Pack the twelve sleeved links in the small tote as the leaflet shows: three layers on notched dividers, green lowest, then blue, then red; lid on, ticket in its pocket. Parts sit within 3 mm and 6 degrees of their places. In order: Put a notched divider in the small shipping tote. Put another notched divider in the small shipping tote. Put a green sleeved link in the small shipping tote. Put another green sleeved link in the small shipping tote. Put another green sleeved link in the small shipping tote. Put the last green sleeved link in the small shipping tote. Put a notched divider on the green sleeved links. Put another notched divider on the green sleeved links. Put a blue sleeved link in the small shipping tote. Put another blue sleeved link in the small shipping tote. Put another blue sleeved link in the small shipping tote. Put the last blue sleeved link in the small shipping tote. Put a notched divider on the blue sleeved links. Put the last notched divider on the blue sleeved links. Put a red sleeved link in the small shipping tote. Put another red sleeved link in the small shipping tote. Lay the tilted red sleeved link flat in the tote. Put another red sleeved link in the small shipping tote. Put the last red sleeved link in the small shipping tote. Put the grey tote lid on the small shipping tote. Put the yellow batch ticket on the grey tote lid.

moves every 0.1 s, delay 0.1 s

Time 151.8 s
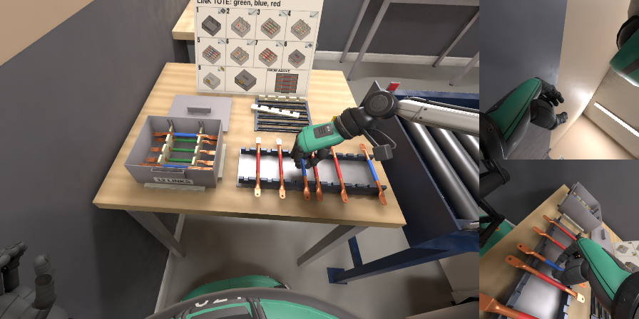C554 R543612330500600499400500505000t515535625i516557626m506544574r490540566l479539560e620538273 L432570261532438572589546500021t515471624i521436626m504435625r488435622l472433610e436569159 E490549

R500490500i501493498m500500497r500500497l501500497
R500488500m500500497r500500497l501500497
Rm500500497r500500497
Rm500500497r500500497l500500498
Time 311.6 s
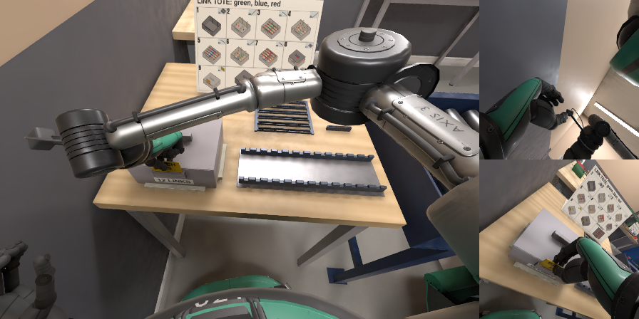C554 R458593315503600501511499599000t515541624i524553625m506554625r491541557l480539553e536535311 L432570261532438572589546500021t515471624i521436626m504435625r488435622l472433610e436570159 E490549

hold
Rt501506498i499497499m500498499l500500501
Rt501500500i500499500m500499500l500500501
Rt500499500i500501500m500501500l501500500
Rt500498500i500502500m500502500l500500499
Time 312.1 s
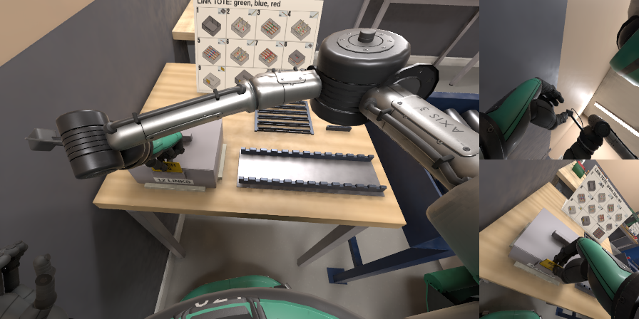C554 R458592315503600501511499599000t515540625i524553626m507554625r491541557l479539554e536535311 L432570261532438572589546500021t515471624i521436626m504435625r488435622l472433610e436570160 E490549

Rt500498500i500503500m500503500
Rt500498500i500503500m500503500
Rt500492500i500509500m500508500r500500503l500500502
Rt500487500i500513500m500513500r500499503l500501504
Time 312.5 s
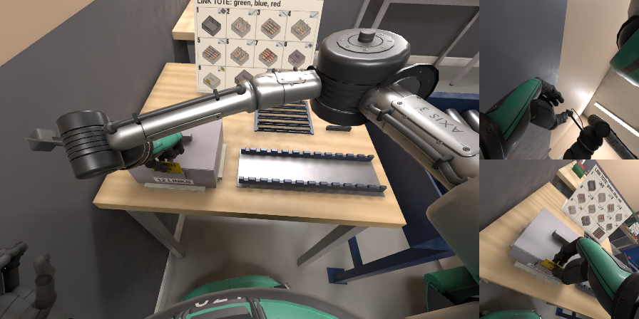C554 R458593315503600501511499599005t515537625i524556626m507558625r491541557l479539553e536535311 L432570261532438572589546500021t515471624i521436626m504435625r488435622l472433610e436570159 E490549

Rt500483500i500517500m500517500
Rt500482500i500518500m500518500r499499505l500499503
Rt500481500i499518500m500518500l500500502
Rt500481500i499518500m500518500r500500504
